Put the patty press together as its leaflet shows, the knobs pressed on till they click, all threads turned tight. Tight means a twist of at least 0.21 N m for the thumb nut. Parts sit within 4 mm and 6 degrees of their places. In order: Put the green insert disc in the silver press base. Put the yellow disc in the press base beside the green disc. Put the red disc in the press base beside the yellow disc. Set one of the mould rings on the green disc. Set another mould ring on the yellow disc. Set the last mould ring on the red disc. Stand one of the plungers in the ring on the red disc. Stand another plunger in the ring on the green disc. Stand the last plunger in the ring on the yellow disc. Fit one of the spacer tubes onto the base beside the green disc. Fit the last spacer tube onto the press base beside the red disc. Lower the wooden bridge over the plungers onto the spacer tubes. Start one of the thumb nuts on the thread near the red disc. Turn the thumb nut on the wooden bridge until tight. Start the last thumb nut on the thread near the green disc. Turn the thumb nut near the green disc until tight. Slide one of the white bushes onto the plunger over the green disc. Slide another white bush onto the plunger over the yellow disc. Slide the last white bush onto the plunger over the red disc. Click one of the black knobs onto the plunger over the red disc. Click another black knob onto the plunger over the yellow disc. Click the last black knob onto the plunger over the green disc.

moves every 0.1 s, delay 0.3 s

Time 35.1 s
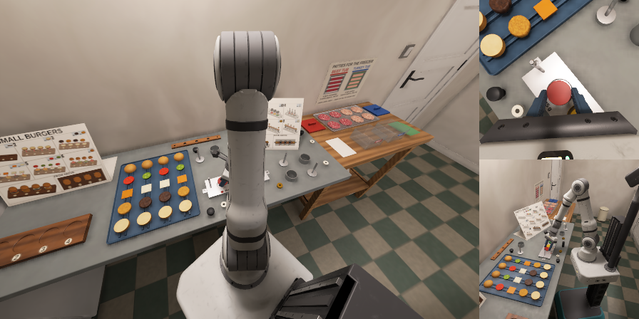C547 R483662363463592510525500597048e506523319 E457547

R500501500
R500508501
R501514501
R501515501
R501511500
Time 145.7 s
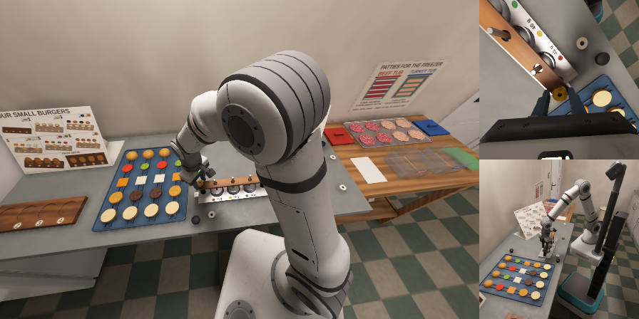C552 R462649334500600500451500413036e511527288 E515552

R500500500500440500500
R500500500500440500500
R500499500500440499500
R500499500500440499500
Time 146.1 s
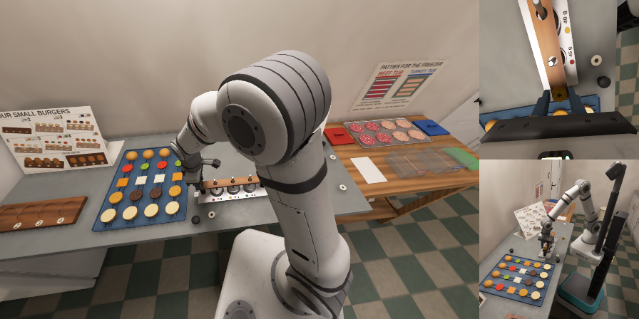C552 R462649334500600500511500401036e511527287 E515552

R500500500500440500500
R500500500500440500500
R500500500500440500500
R500500500501439500500
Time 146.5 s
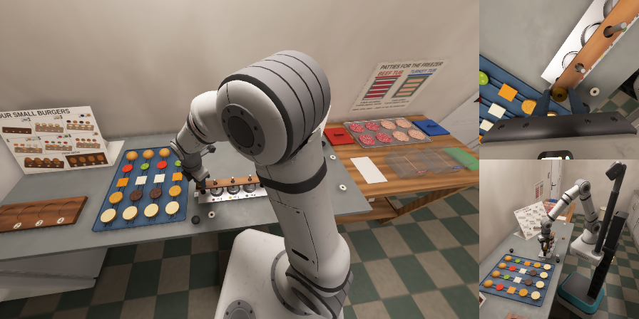C552 R462649334500600500582500442036e511527287 E515552

R500500500501439500500
R501499500500440499500
R500500500500440499500
R500500500500440500500
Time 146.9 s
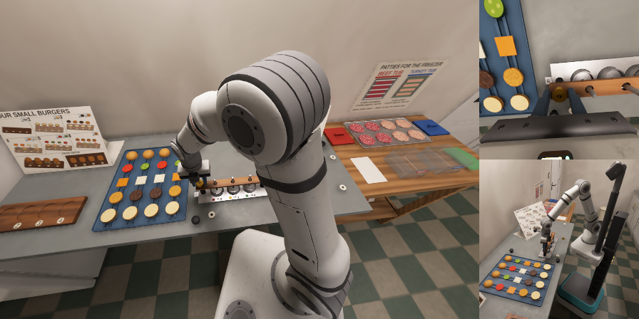C552 R462649334500600500597500523036e511527287 E515552

R500500500500440500500
R500499500500440500500
R500500500501440500500
R500500500501440500500
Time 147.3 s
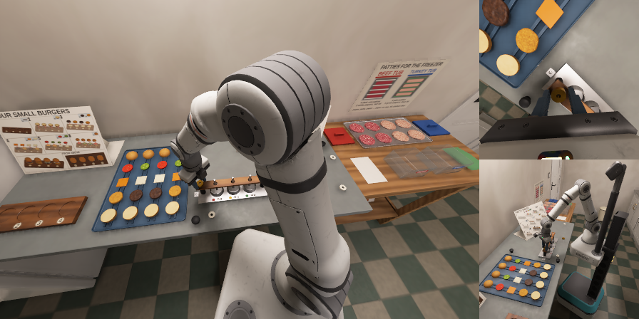C552 R462649334500600500538500593036e511527287 E515552

R500500500501439499500
R500500500500439499500
R500500500500440500500
R501500500500440500500
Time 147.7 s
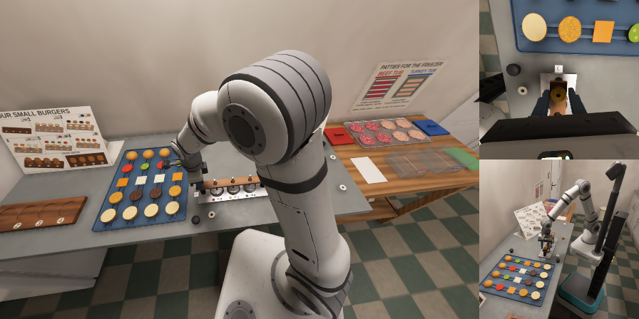C552 R462649334500600500466500594036e511527287 E515552

R500500500501440500500
R500500500500440500500
R500499500500453500478
R500499500500475500500
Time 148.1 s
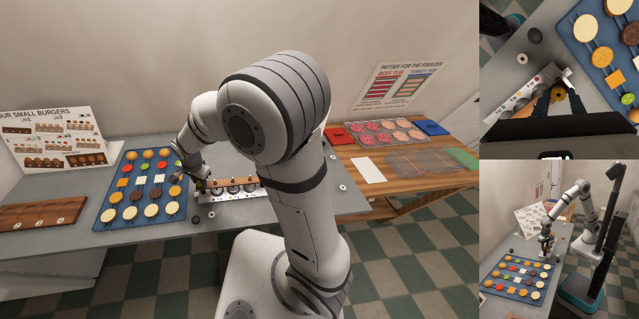C552 R462649334500600500407500536036e511527287 E515552

hold
hold
hold
R500500500500500500500
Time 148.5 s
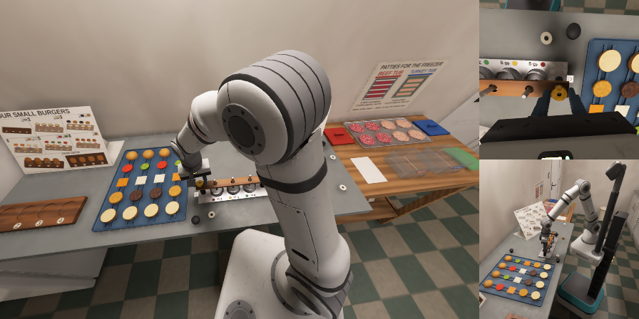C552 R462649334500600500404500474034e511527287 E515552

R500500500500513500500
R500500500500535500500
R500500500500553500500
R500500500500559500500
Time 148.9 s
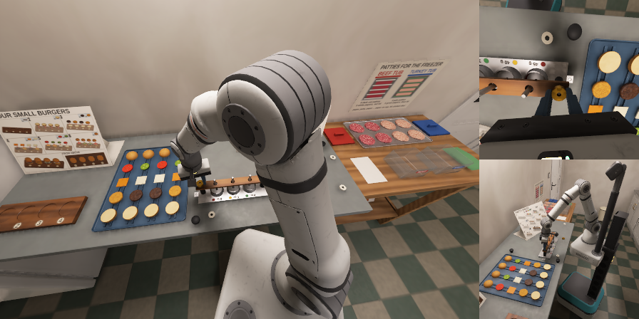C552 R462649334500600500404500473027e511527287 E515552

R500500500500560500500
R499500500500560501500
R499500500500560501500
R499500500500560501500
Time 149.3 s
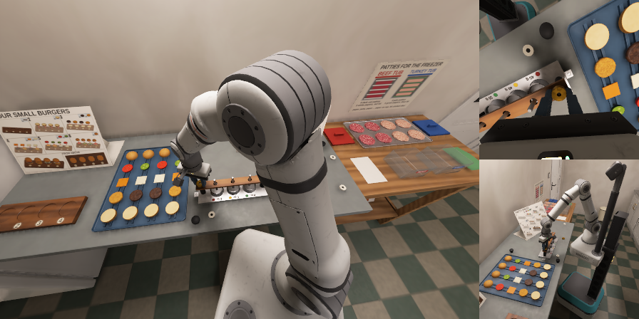C552 R462649334500600500406500534027e511527287 E515552

R499500500500561501500
R498500501500561501500
R498500501500560501500
R498500501500560501500
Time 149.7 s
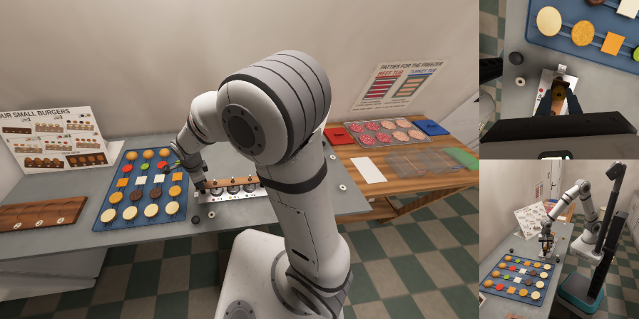C552 R462649334501600500463500593027e511527287 E515552

R498500502500560501500
R498500502500560501500
R499501502501560501500
R499501502501561501500
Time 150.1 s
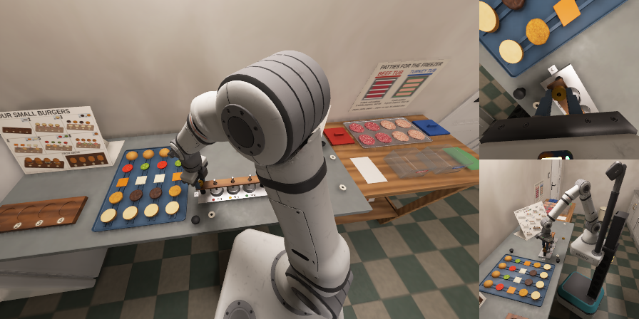C552 R462649333501600500545500589027e511527288 E515552

R499501503501561501500
R499501503501561501500
R500501503501560501500
R500501503501560501500
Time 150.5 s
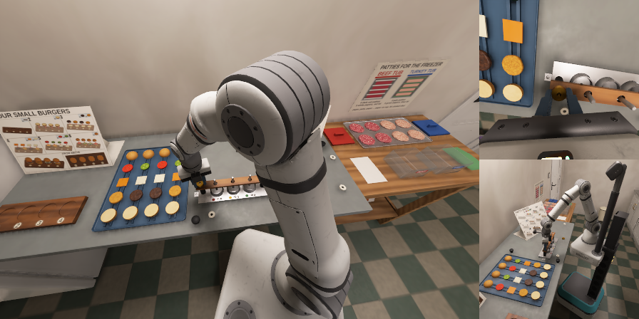C552 R462649333501600499597499525027e511527288 E515552

R500501503501560501500
R501501502501561501500
R501501502501561501500
R501501502501560500500
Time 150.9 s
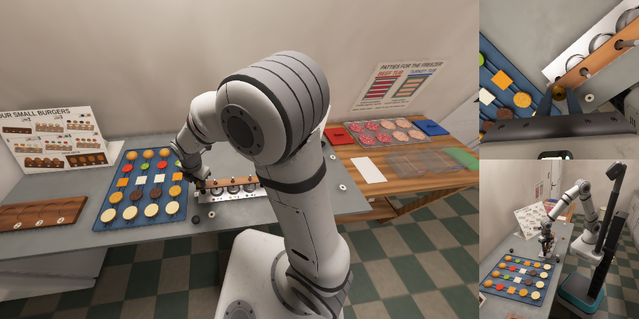C552 R462649333501600499583499444027e511527288 E515552

R501501502501560500500
R501501501501560500500
R501501501501548500500
R501501501501525500500
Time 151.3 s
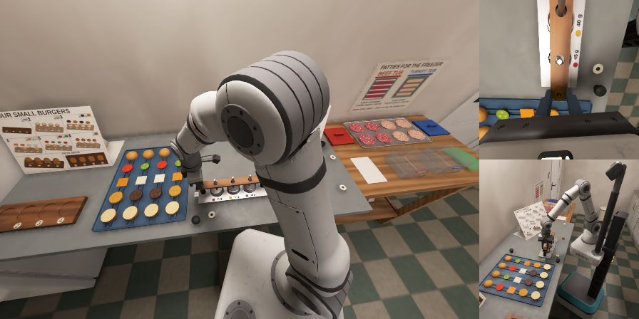C552 R462650334500600499513499401027e511527288 E515552

hold
R501500501501501500500
hold
hold
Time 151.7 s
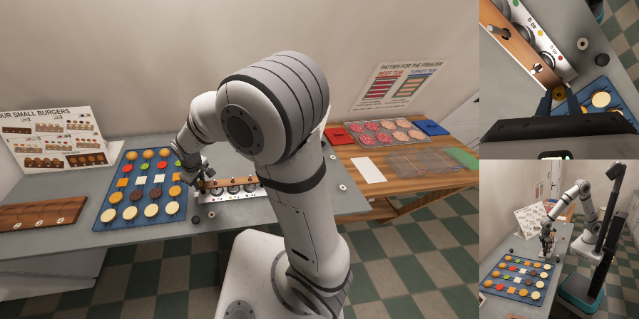C552 R461650334500600500452500412027e511527288 E515552

R501500501501499500510
R501500501501499500509
hold
hold
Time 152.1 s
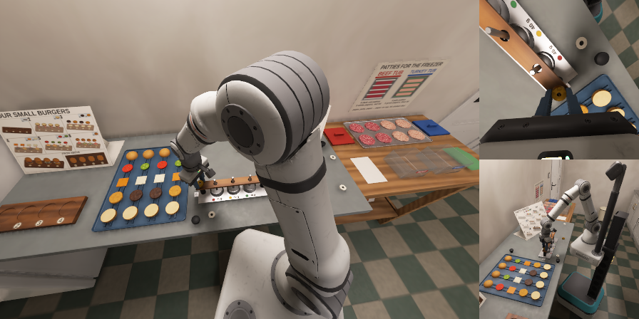C552 R462650334500600500451500413027e511527288 E515552

R500500499500496500500
R500500499500477500500
R500500500500455500500
R500500500500442500500
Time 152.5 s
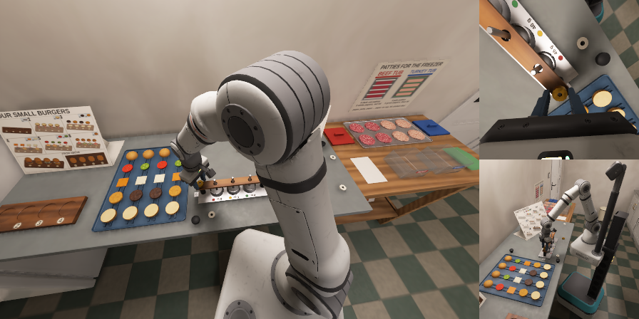C552 R462650334500600500451500413036e511527288 E515552

R500500500500440500500
R500500500500440500500
R500500500501440500500
R500500500501440500500
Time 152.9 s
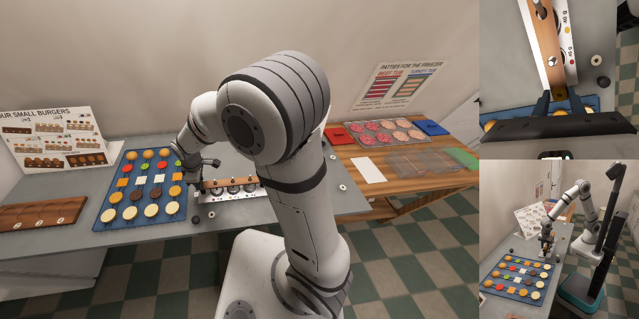C552 R462650334500600500511500401036e511527287 E515552

R500500500500440499500
R500500500500440499500
R500500500500439500500
R500499500500439500500
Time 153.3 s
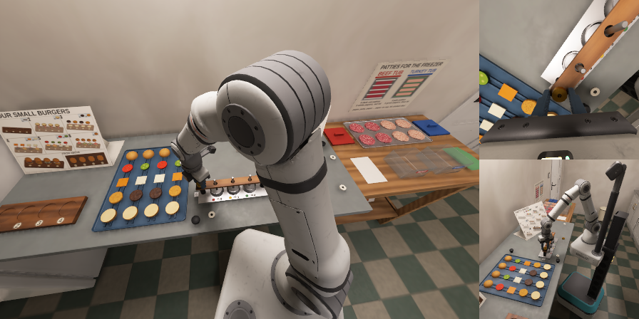C552 R462650334500600500582500442036e511527287 E515552

R500499500500440500500
R500500500500440500500
R500500500501440500500
R501500500501440499500
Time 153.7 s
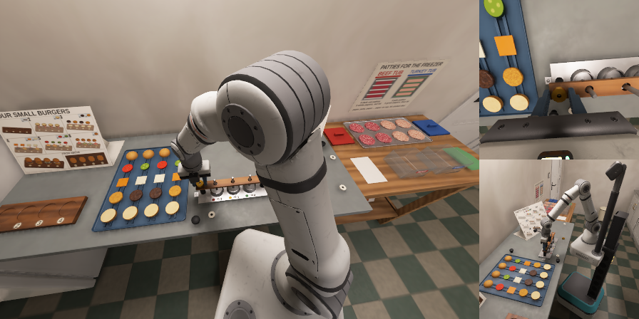C552 R462650334500600500597500523036e511527288 E515552

R500500500501440499500
R500500500500440499500
R500500500500440500500
R500500500500440500500
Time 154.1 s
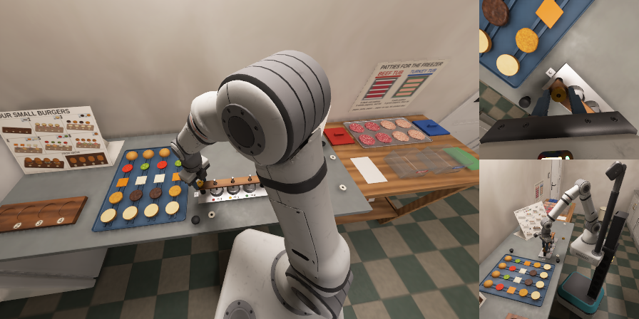C552 R462650334500600500547500588036e511527287 E515552

R500500500500440500500
R500500500500439500500
R500500500501439500500
R500500500501440500500
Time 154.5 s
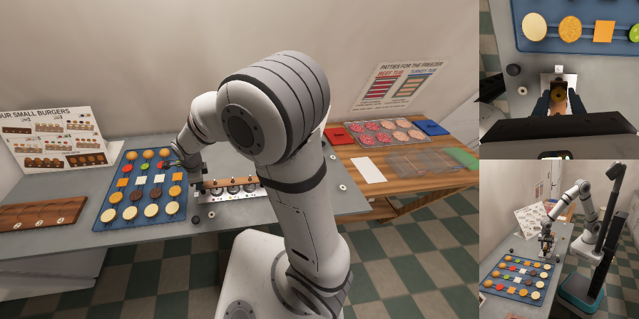C552 R462650334500600500466500594036e511527288 E515552

R500499500501440499500
R500499500500440499500
R500500500500444500478
R500500500500463500500
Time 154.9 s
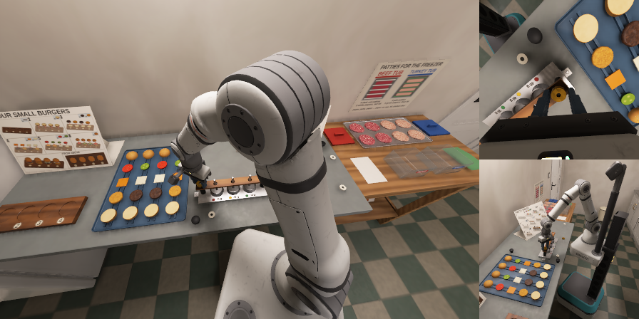C552 R462650334500600500407500536036e511527288 E515552

hold
hold
R500500500500504500500
R500500500500523500500
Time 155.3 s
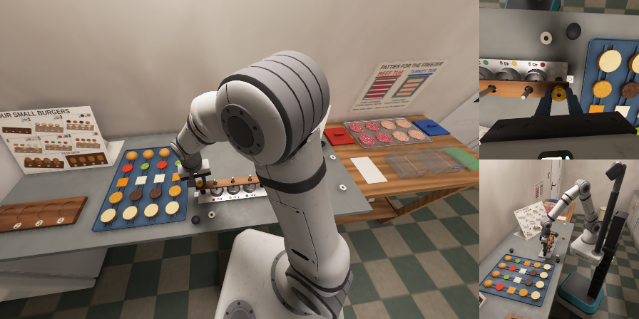C552 R462650334500600500404500473027e511527287 E515552

R500500500500545500500
R500500500500558501500
R500500500500560501500
R499500500500560501500
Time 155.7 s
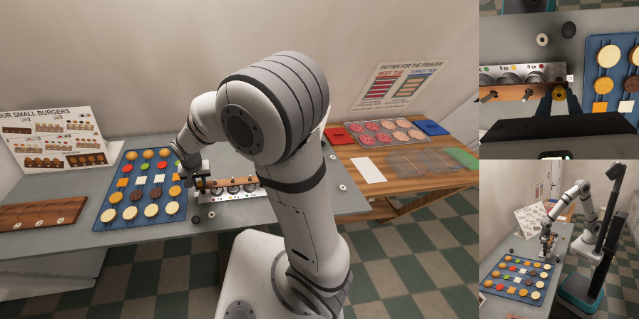C552 R462650334500600500400500493027e511527288 E515552

R499500500500560501500
R499500500500561501500
R499500500500561501500
R499500501500560501500
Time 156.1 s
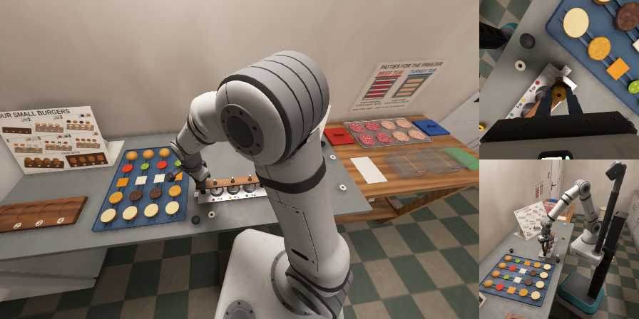C552 R462650334501600500428500570027e511527288 E515552

R498500501500560501500
R498500501500560501500
R498500501500560501500
R498500502501560501500
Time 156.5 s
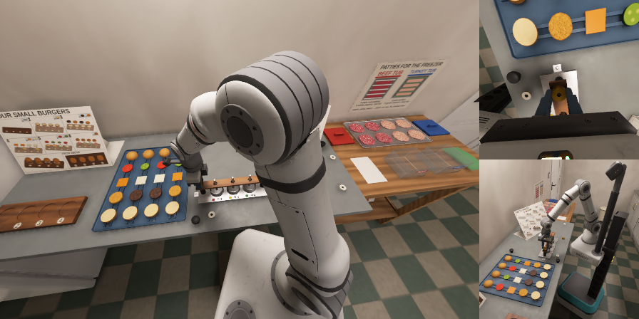C552 R462650334501600500504500600027e511527288 E515552

R499500502501561501500
R499500502501561501500
R499500502501560501500
R499500503501560501500
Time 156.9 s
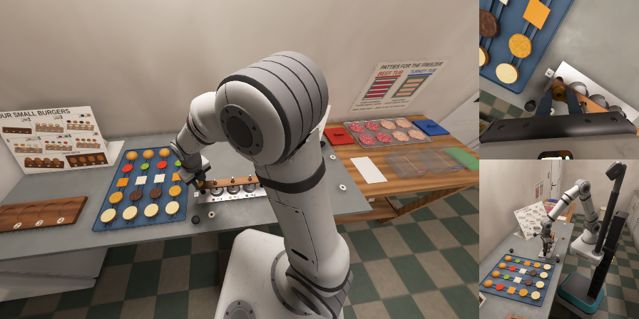C552 R462650333501600499578500563027e511527288 E515552

R500500503501561501500
R500500503501561501500
R500500503501560501500
R500500503501560500500
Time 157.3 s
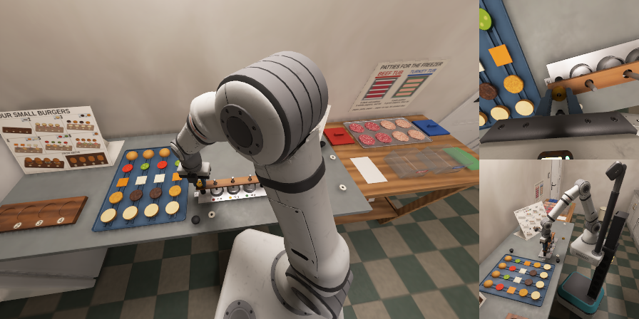C552 R462650333501600499599499484027e511527288 E515552

R501500502501560500500
R501500502501560500500
R501500502501560500500
R501500502501561500500
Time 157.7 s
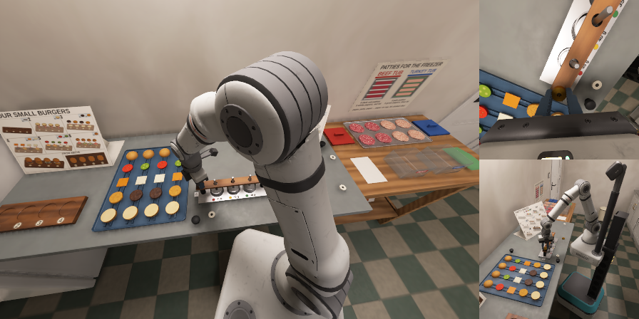C552 R462650334500600499553499415027e511527288 E515552

R501500501501557500500
R501500501501537500500
R501500501500515500500
hold
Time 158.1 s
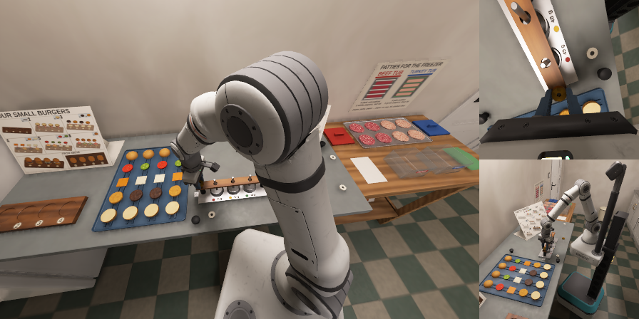C552 R462650334500600500472500404027e511527288 E515552

hold
R501500501501500500510
R501500501501500500509
hold
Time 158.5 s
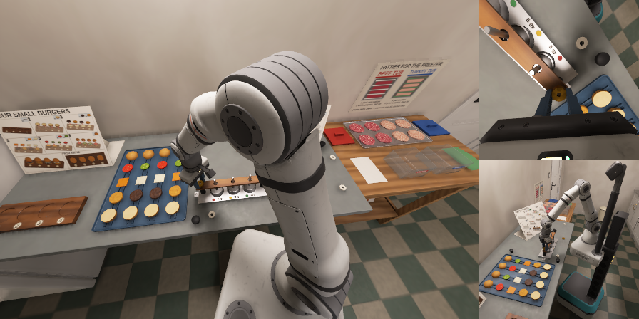C552 R462650334500600500451500413027e511527288 E515552

R500500500500499500500
R500500499500495500500
R500500500500476500500
R500499500500455500500
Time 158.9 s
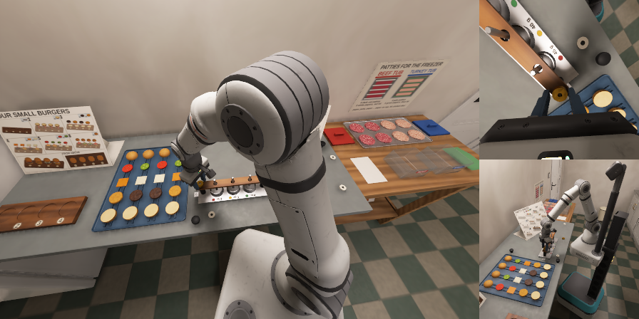C552 R462650334500600500451500413036e511527288 E515552

R500499500500443499500
R500500500500440499500
R500500500500440500500
R500500500500440500500
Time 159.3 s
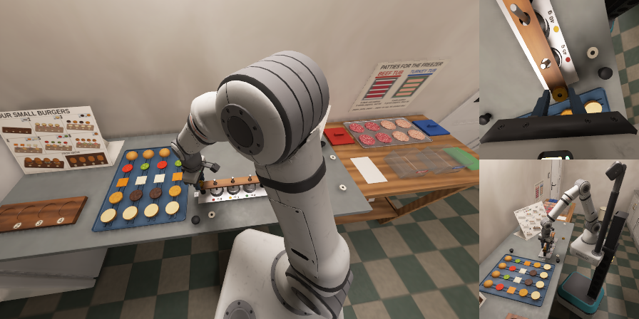C552 R462650334500600500490500400036e511527288 E515552

R500500500500440500500
R500500499500440500500
R500500500500440500500
R501499500500440500500
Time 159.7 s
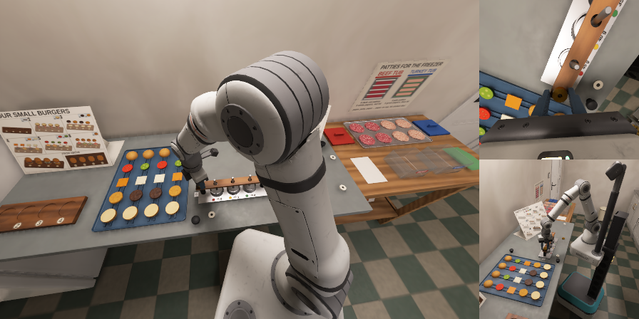C552 R462650334500600500568500427036e511527288 E515552

R500500500501439500500
R500500500501439500500
R500500500500440499500
R500500500500440499500
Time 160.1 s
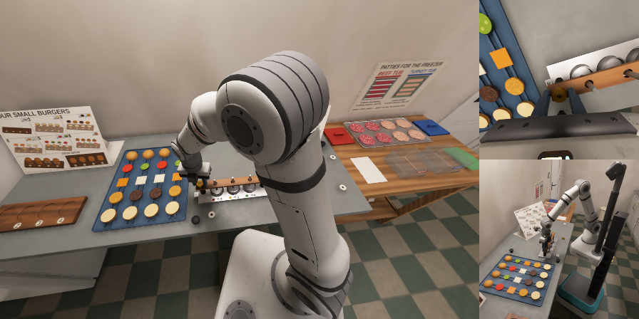C552 R462650334500600500600500502036e511527288 E515552

R500500500500440500500
R500500500500440500500
R500499500501440500500
R500500500501440500500
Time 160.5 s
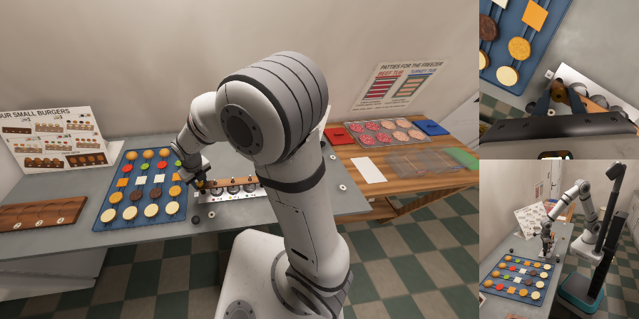C552 R462650334500600500564500576036e511527288 E515552

R500500500501440500500
R500500500500440499500
R500500500500439499500
R500500500500439500500
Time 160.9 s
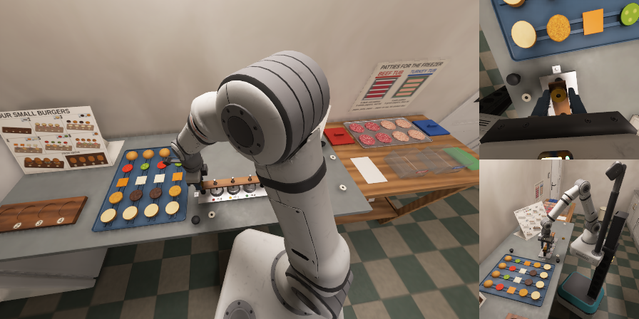C552 R462650334500600500486500599036e511527288 E515552

R501499500500440500500
R500499500501440500500
R500500500501440500500
R500500499500444500478
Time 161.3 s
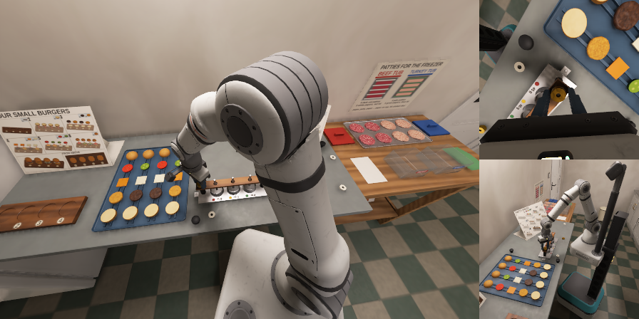C552 R462650334500600500416500555036e511527288 E515552

R500500500500463500500
hold
R500500500
R500500500500500500500
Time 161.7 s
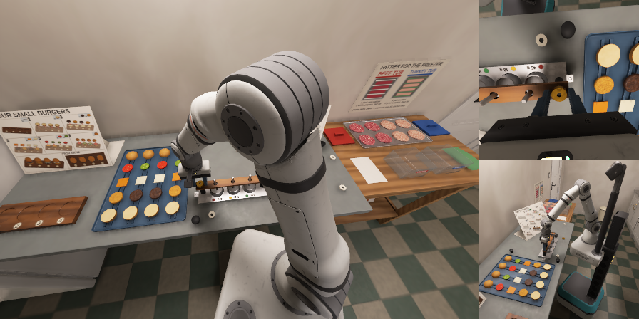C552 R462650334500600500402500478036e511527288 E515552

hold
R500500500500504500500
R500500500500522500500
R500500500500541500500
R500500500500552500500
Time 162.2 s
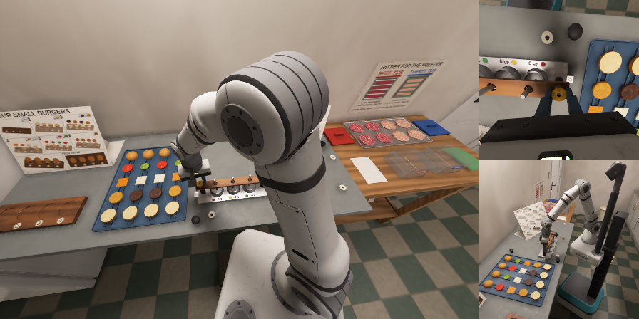C552 R462650334500600500404500473027e511527288 E515552

R500500500500555500500
R500500500500555500500
R499500500500555501500
R499500500500555501500
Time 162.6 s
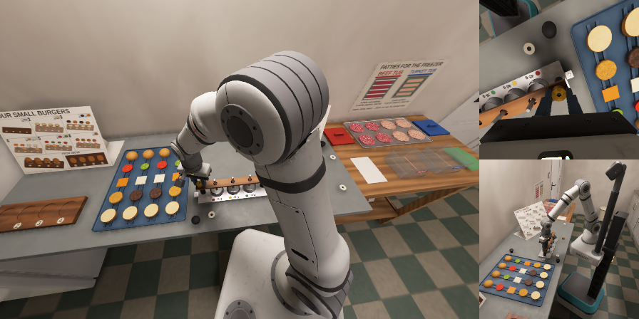C552 R462650334500600500404500529027e511527288 E515552

R499500500500555501500
R499500500500555501500
R498500501500555501500
R498500501500555501500
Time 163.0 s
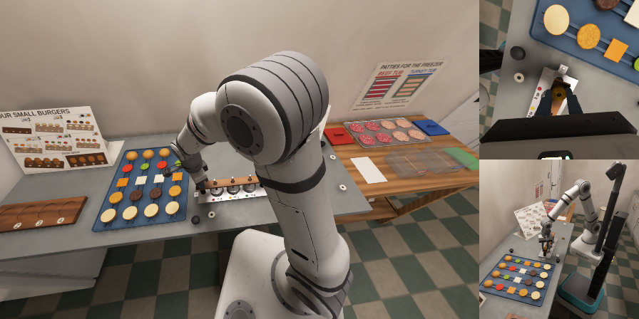C552 R462650334501600500452500588027e511527288 E515552

R498500501500555501500
R498500501500555501500
R498500502500555501500
R499500502500555501500
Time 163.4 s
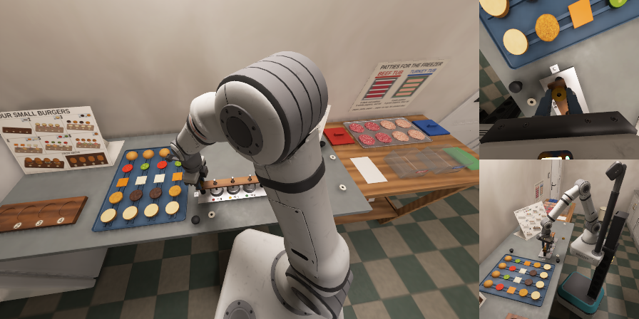C552 R462650334501600500526500596027e511527288 E515552

R499500502501555501500
R499500502501555501500
R499500503501555501500
R499500503501555501500
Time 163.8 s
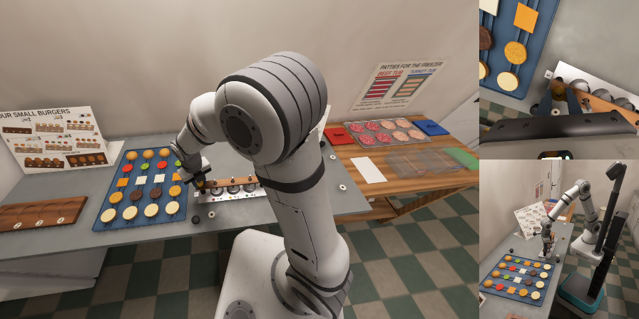C552 R462650333501600499586499551027e511527288 E515552

R500500503501551501500
R500500503501534501500
hold
hold
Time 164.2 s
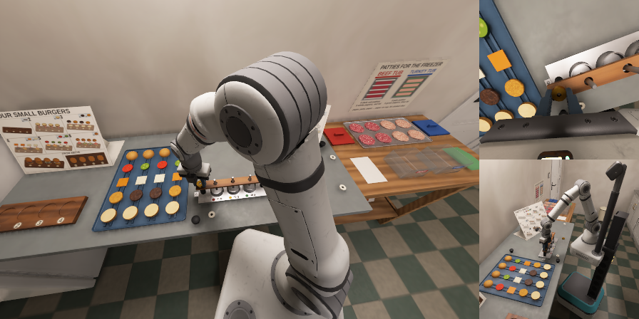C552 R462650333501600499597499477027e511527288 E515552

hold
R500500503501520501500
R500500503501541501500
R501500503501553501500
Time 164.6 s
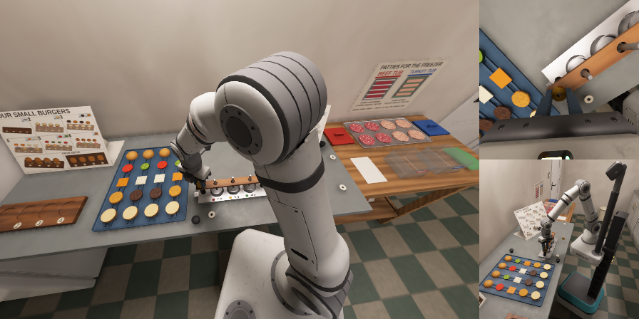C552 R462650333501600499590499457027e511527288 E515552

R501500502501554500500
R501500502501554500500
R501500502501553500500
R501500502501554500500
